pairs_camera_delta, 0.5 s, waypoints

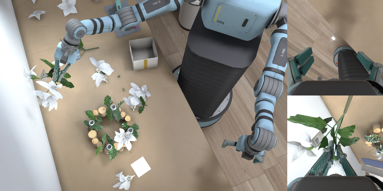R -364 -80 1078, -46 75 48, 89 35 31, 6. L 387 229 1028, 1 39 92, -92 -35 16, 120. Camera 1230, -1 -39 -92

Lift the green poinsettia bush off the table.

R: position x=-1 y=-48 z=-114 grip=-2 | L: position x=-1 y=-47 z=-114
